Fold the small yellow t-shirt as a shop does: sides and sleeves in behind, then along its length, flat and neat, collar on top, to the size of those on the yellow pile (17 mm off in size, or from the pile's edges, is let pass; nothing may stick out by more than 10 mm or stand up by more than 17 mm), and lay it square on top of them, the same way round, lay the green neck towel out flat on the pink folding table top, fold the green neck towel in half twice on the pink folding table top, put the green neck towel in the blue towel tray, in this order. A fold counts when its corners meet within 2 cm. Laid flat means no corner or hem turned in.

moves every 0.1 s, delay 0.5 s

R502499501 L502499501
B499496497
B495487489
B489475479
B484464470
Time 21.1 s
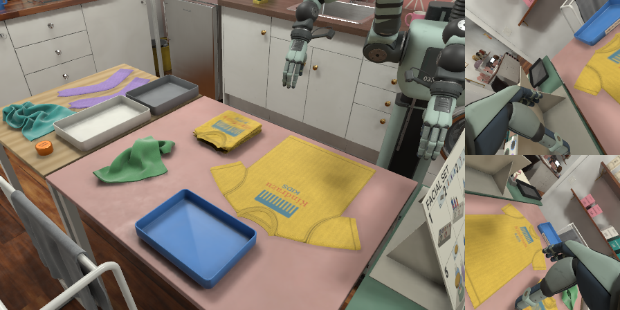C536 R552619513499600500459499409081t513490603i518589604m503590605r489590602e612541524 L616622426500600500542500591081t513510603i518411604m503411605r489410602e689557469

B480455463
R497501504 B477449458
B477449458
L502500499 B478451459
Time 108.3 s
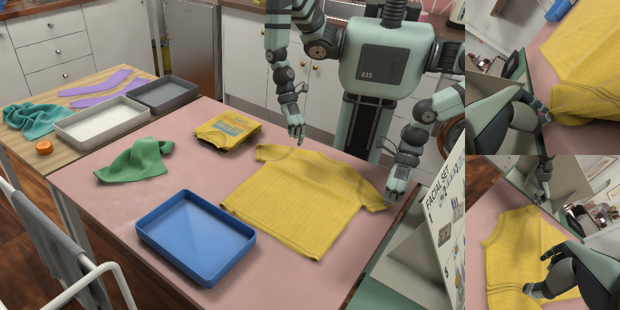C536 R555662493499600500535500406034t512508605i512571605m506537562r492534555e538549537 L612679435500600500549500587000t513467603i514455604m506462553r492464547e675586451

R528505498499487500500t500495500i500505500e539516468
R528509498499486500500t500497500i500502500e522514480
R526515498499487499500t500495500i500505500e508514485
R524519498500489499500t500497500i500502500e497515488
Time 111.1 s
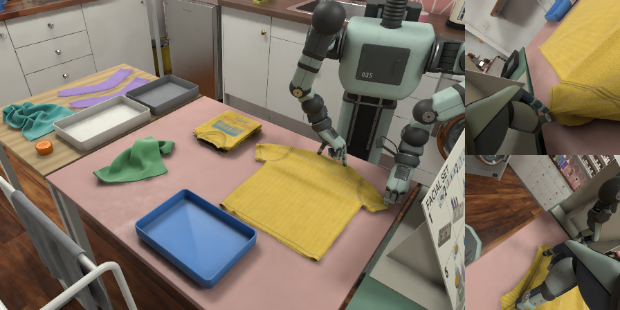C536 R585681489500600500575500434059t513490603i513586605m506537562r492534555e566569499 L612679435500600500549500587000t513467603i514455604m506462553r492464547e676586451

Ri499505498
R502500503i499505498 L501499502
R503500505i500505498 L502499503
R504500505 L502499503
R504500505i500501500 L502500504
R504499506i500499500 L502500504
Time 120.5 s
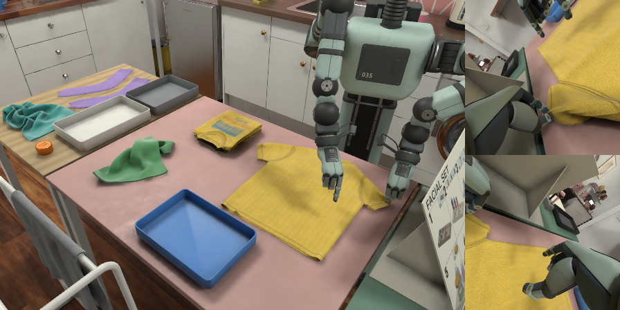C536 R568664433500600500504500400039t513509605i513585605m506537562r492534555e571561503 L613679438500600500549500587000t512467603i514455604m506462553r492464547e676586451

R493505470500512501500t500503500i500492502
R494505473499511501500t501514498i501479503m500500498r500500498
R494506476499509500500t500498500i500498500m500500501r500500501
R494506480499507500500t500499500i500501498r500500501
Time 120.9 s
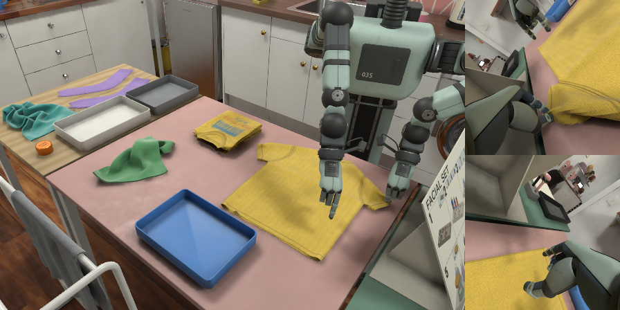C536 R564665416501600500480500402037t513511605i513585605m506537562r492534555e571571496 L613679438500600500549500587000t512467603i514455604m506462553r492464547e676586451

R494506484500506501500t499499501i499503498r500500501
R496505488500504501500t500501500i500495499
R498505492499502500500t500503500i500491500
R498506495i500490500
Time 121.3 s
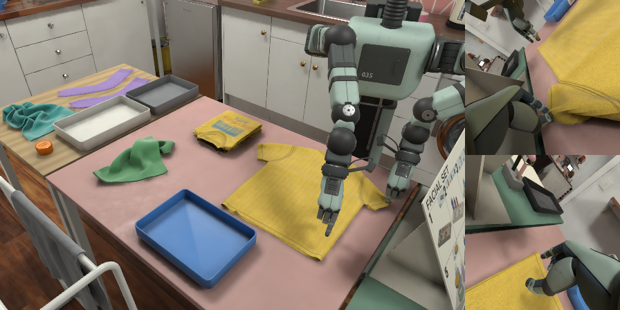C536 R562667403500600500465501407021t513520604i513571608m506537561r492534554e574585490 L614679438500600500549500587000t512467603i514455604m506462553r492464547e676586451

R497506497i500490500
R497506498t500502500i500498500
R498506499t501515497i501487498m500500498r500500498
R499506500t499500500i500497500m499500500r500499500
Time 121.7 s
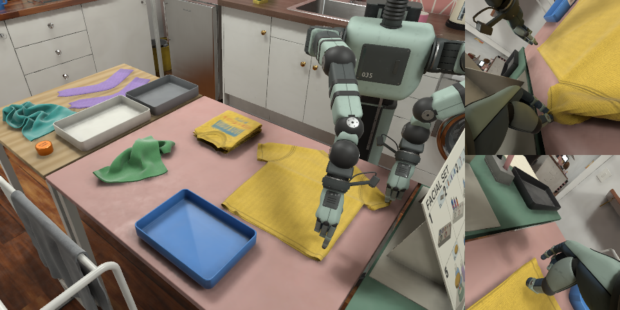C536 R560670397500600501459500409025t513518605i513573606m506537563r492534556e575595488 L613679438500600500549500587000t512467603i514455604m506462553r492464547e676586451

R500505501t500505499i500491499m500500499r500500499
R500503502t499492501i499502500m500500501r500500501
hold
hold
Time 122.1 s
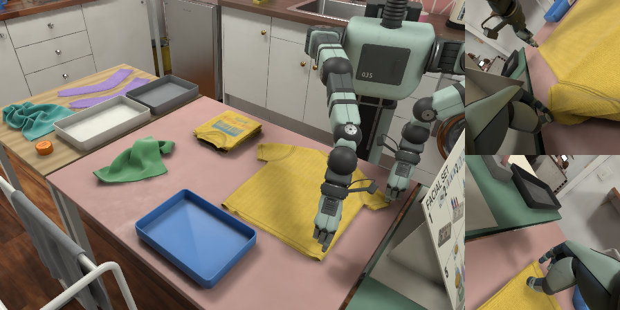C536 R559673395500600500458500409018t513520605i513564606m506537563r492534555e574603487 L613679438500600500549500587000t512467603i514455604m506462553r492464547e676586451

Rt500498500
hold
hold
hold
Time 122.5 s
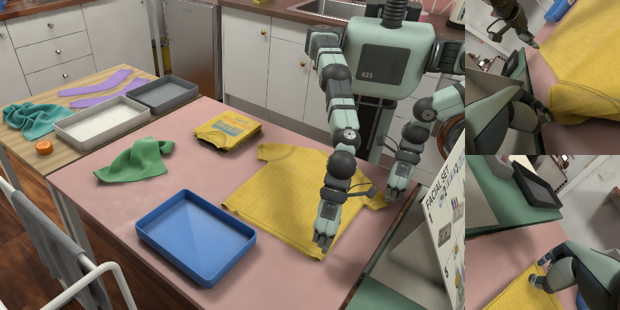C536 R559675394500600500459500409014t512521604i513559605m506536562r492534555e574608487 L613679438500600500549500587000t512467603i514455604m506462553r492464547e676586451

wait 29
R500502503
R499505503
R499507503
R498507502
R498507503
R498506503
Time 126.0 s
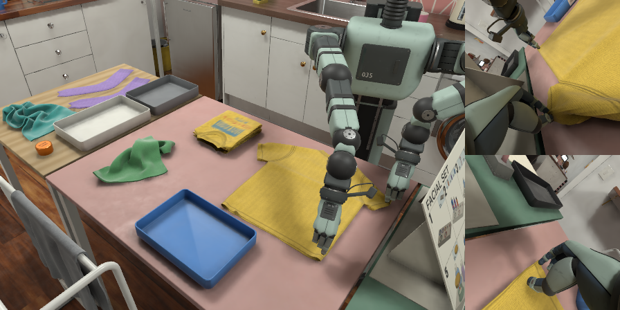C536 R559675394500600500459500409017t512519604i512560605m506537563r492534555e574608487 L613679438500600500549500587000t512467603i514455604m506462553r492464547e676586451

hold
hold
hold
hold
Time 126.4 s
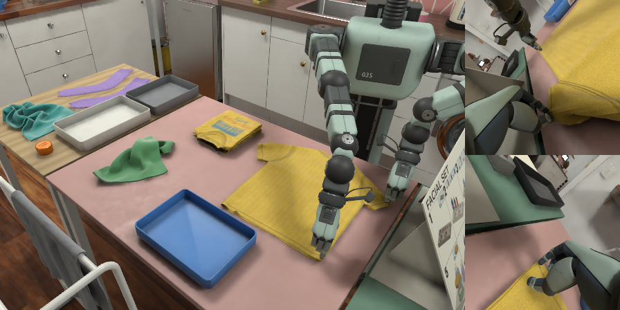C536 R558679394500600500459500409017t512519604i512560605m506537563r492534555e574614488 L613679438500600500549500587000t512467603i514455604m506462553r492464547e676586451

hold
R500500504t501500500
R500501504i500500501
R500502504
R500503504e499505501
Rt501500501e499503501
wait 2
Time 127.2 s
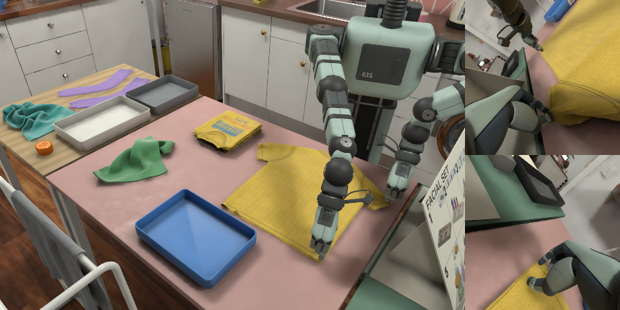C536 R558680393500600500459500409017t512519604i512560605m506537563r492534555e574618488 L614679438500600500549500587000t512467603i514455604m506462553r492464547e676586451

Ri501501500
hold
hold
hold
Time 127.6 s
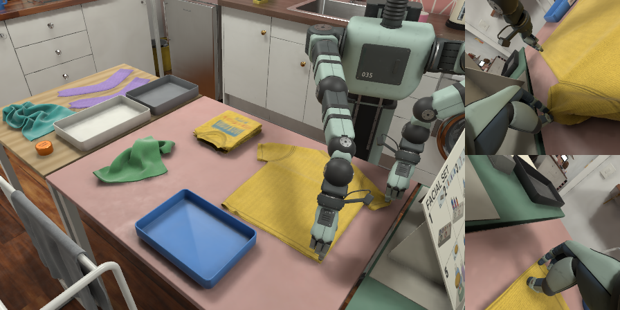C536 R558680393500600499459499409017t513519605i512559606m506537563r492534555e574618489 L614679438500600500549500587000t512467603i514455604m506462553r492464547e676586451

Rt501499500i500501500
hold
Ri499501499
hold
Rt501499500i499501500
hold
hold
hold
hold
Ri500499500
hold
hold
hold
hold
Rt501499500
hold
hold
Ri500500501
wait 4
Ri500501500
Ri500499500
R501503505t500502500
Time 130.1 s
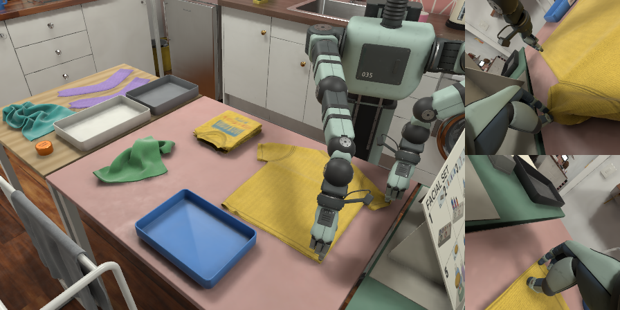C536 R558680393500600499459499409017t513518604i513559606m506537563r492534555e574618489 L614679438500600500549500587000t512467603i514455604m506462553r492464547e676586451

R501502505t500501500i500497499
R501502506t500504500
R502502506t500508499i501490498m500500499
R502501506t502519494i503480493m500500497r500500498
Rt504530487i506470486
R500501504t504529486i506473485m500500497r500500497
R500500504i504479488m500500497
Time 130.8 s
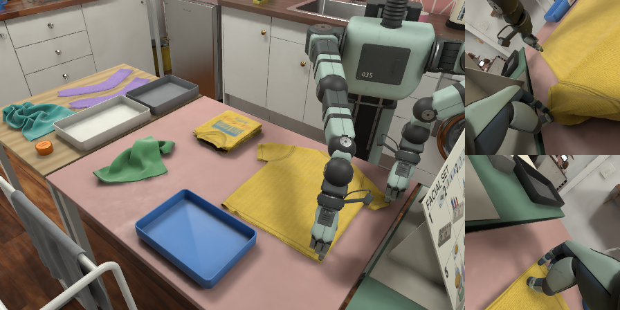C536 R558680393500600499458499409016t513519604i513559606m506537563r492534555e574617488 L614679438500600500549500587000t512467603i514455604m506462553r492464547e676586451

R501499505t503525488i504478488r500500498
R501499505t504526487i505477487m500500497r500500498
R501500505i505476486r500500498
Rt504528485i505475484m500500497r500500498
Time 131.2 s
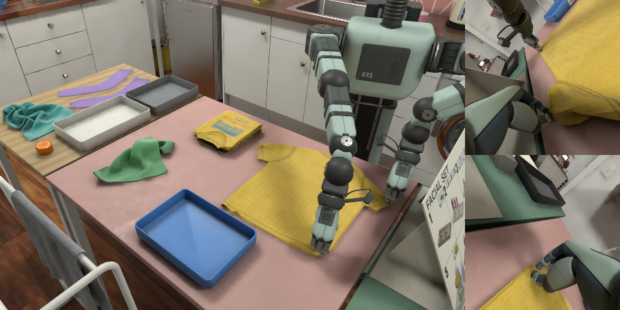C536 R558681394500600500459500409000t513531602i514544601m506537560r492534554e574612488 L613679438500600500549500587000t512467603i514455604m506462553r492464547e676586451

R501500504t504529485i506474484r500500498
R501500505m500500498r500500498
Rm500501498r500501498
R501501505t504530484i506473483
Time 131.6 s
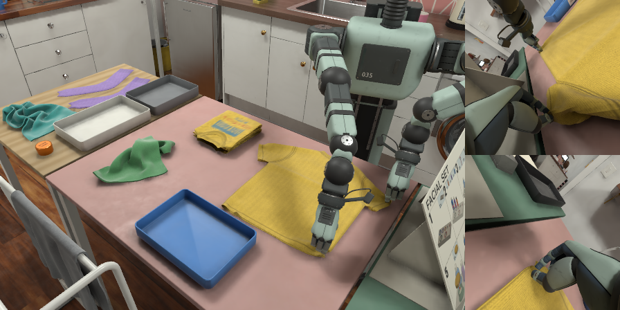C536 R559680395500600500458500409000t513531602i515544603m506537557r492534552e574610488 L614679438500600500549500587000t512467603i514456604m506462553r492464547e676586451

hold
Ri506472482r500501499
Rt504531483
hold
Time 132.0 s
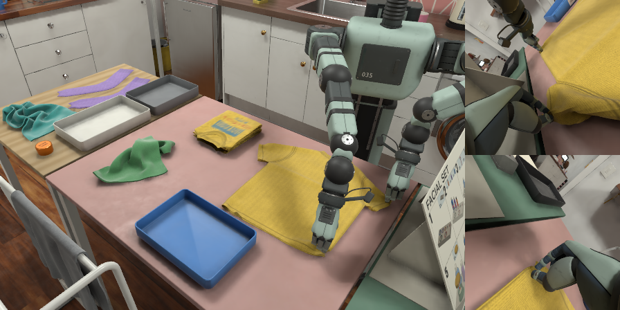C536 R559680396500600500459500409000t513531603i514543603m506537554r492534549e574607487 L613679438500600500549500587000t512467603i514456604m506462553r492464547e676586451

Rr500501499
R500500503 L500498501
R500498503500500499500i506472482 L500493502500501500500
R499495502499500498500 L499488502
R498493502499500497500t504532482i506472481 L499487502
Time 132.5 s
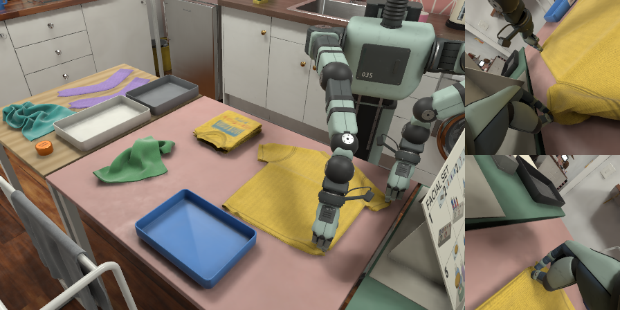C536 R559680396500600500458500409000t513531603i514543604m506538553r492536547e575607487 L613679438500600500549500587000t512467603i514456604m506462553r492464547e676586451

R497491502499500497500t505533482 L499486503
R498491502498500497500i507472481 L498485504500501500500
R498491503498500497500 L497485504
R497491503498500496500 L497485504500501500500
R497492503498500496500i507471481 L496484505
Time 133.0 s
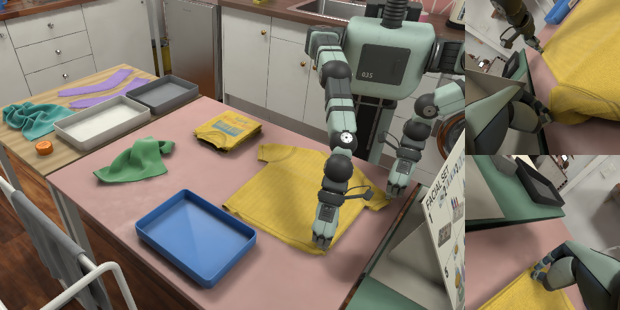C536 R559679396502600499459500409000t513530603i514542604m506538553r492536546e574605487 L613675438500600500550500587000t512467603i514456604m506462553r492464547e677584452

R497492504498500496500t505533482 L495484506500502500500
R496492504498500495500 L495485506
R496492504497500494500t505534481i507471480 L494485507500502500500
R495493505497501494500 L492484508
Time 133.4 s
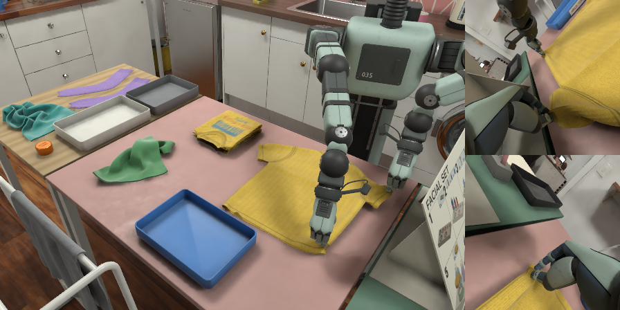C536 R558675397508600497458500409000t513530604i514542604m506538553r492536546e571599488 L612668439500600500551500586000t512467603i514455604m506462553r492464547e678578454

R494492505497501494500 L490485509500502500500
R493492506497501494500 L488484510499503500500e492494504
R493492507497502494500 L487485512500503499500e491494504
R493494508497502493500 L487487513500502500500
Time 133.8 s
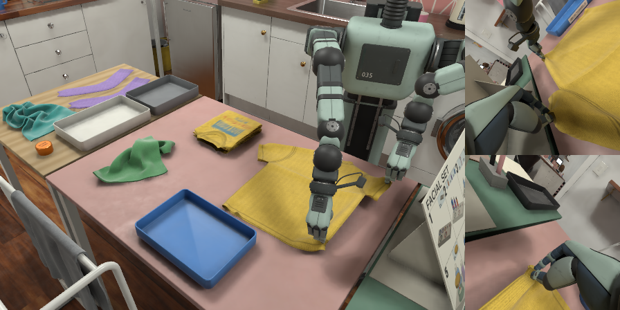C536 R557673397514599494459500409000t513530604i514542604m506538553r492536546e568596489 L610663441500600500553500585000t512467603i514455604m506462553r492464547e677575455

R492494507496502493500 L486489513500503500500
R492497508496502493500 L485492513500503500500
R493498508496502493500 L485495513500503500500
R492499508496502492500 L485498514500503500500
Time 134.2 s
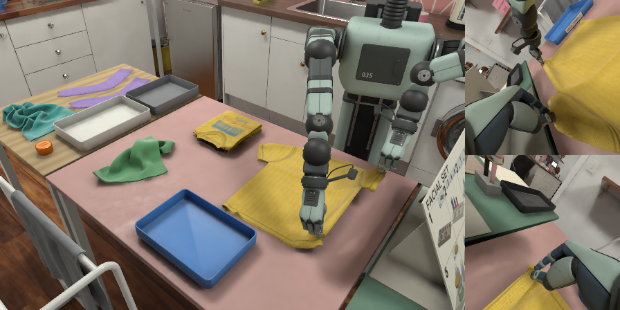C536 R554669399524596489456500410000t512530604i514542604m506538553r492536546e561590491 L605655446500600500556500583000t512467603i514455604m506462553r492464547e674570458

R492499508496502491500 L485500514500503500500
R493500508496502491500 L485500514500504500500
R492500508495503492500 L484501515500504500500
R492500508495503492500 L485501514500504501500
